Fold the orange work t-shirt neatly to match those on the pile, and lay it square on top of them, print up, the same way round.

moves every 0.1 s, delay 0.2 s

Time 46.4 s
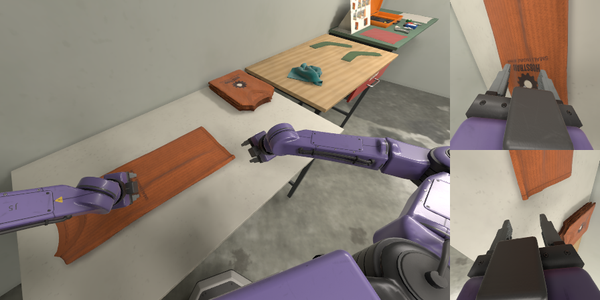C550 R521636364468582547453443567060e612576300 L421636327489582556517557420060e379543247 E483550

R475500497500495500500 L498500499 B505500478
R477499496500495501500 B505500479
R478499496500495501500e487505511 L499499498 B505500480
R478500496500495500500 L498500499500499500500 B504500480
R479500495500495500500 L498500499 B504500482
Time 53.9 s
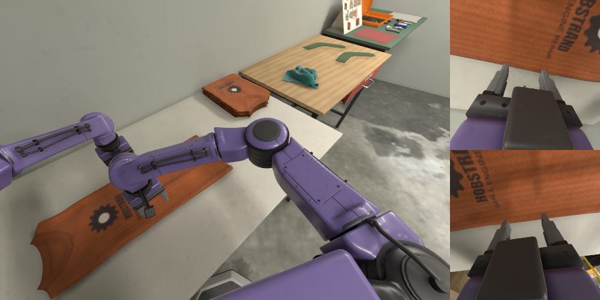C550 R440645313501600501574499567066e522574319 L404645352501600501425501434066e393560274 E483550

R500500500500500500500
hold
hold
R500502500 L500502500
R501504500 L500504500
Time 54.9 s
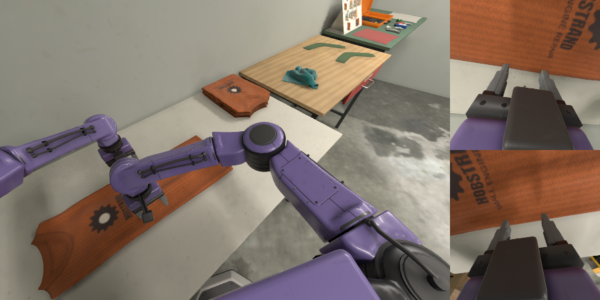C550 R439649311500600500576500565066e521576318 L404649353500600500424500435066e395562276 E483550

R502519499 L501519501
R502517499 L501518501
R502515500 L500515501
R502511499 L500511500
R501507499 L500507500
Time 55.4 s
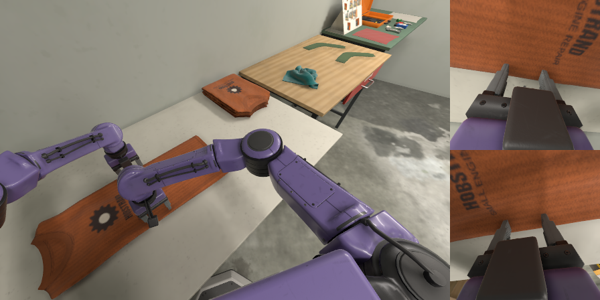C550 R440658311500600500576500565066e521581318 L404658354500600500424500435066e396567278 E483550

R501504499
hold
hold
hold
R500502500499500500492 L500502500500500500493
hold
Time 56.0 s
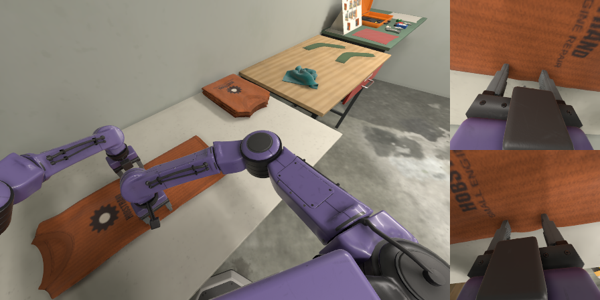C550 R440660311500600501576500565066e521582318 L404660354500600500424500435066e397569279 E483550

hold
L500502500
R500502500500500499496 L500502500500500500496
hold
hold
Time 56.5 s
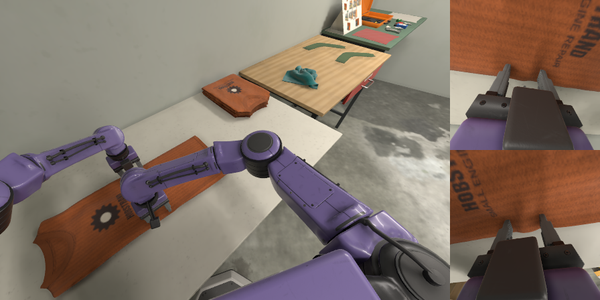C550 R440660311500600500576500565058e521582318 L404660354500600500424500435059e397569279 E483550

hold
R500502501500500500494 L500502500499500500494
hold
L500502500500500500500
hold
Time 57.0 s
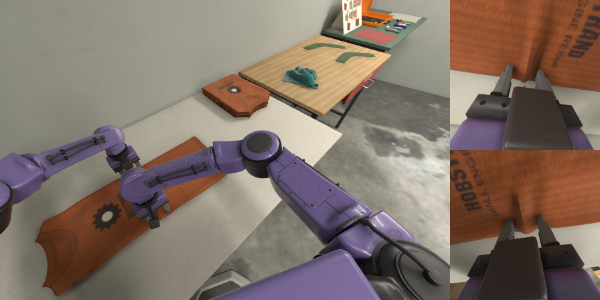C550 R440660311500600500576500565049e521582318 L404660354500600500424500435049e397569279 E483550

hold
hold
R500502500500500500495 L500502500499500500495
hold
hold
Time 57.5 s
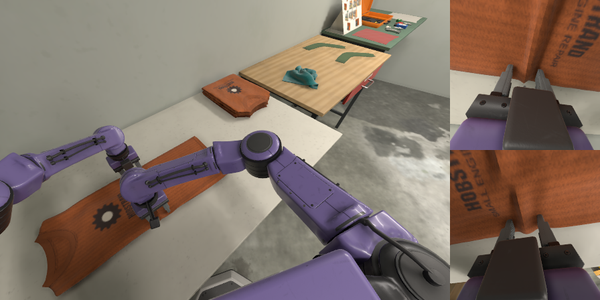C550 R440660311500600500576500565049e521582318 L404660354500600500424500435049e397569279 E483550

L500502500500500500500
R500502500500500500495 L500502500500500500495
hold
hold
R500502501499500500494 L500502500500500500495
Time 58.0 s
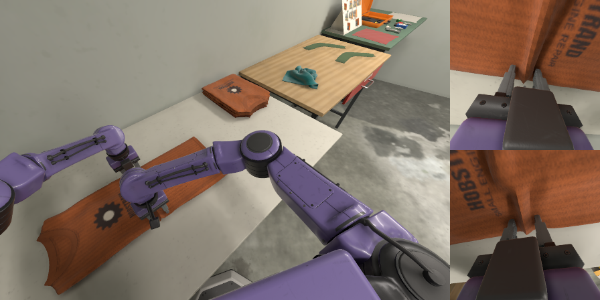C550 R440660311500600500576500565040e521582318 L404660354500600500424500435040e397569279 E483550

hold
hold
hold
R500502500500500500495 L499502500500500500494
hold
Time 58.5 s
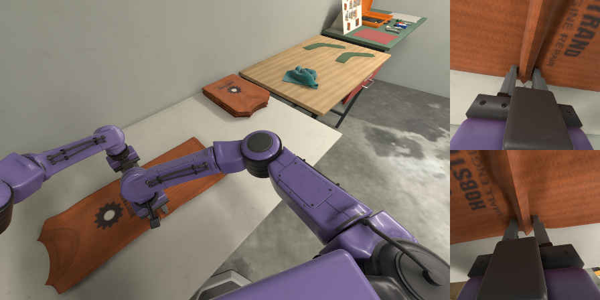C550 R440660311500600500576500565034e521582318 L404660354500600500424500435035e397569279 E483550

hold
hold
R500502500500500499495 L500502500499500500495
hold
L500503500
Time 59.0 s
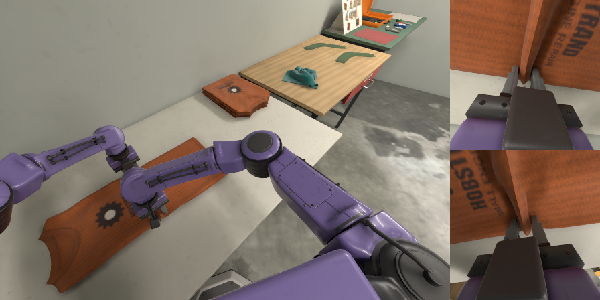C550 R440660311500600500576500565029e521582318 L404660354500600500424500435029e397569279 E483550

hold
R500503501500500500494 L500503500500500500495
hold
hold
hold
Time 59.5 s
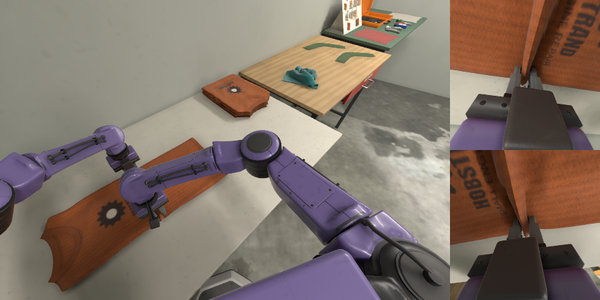C550 R440660311500600500576500565019e520582318 L404660354500600500424500435020e397569279 E483550

R500502500500500500495 L500502500500500500494
hold
hold
hold
R500502500499500500493 L500502500500500500493
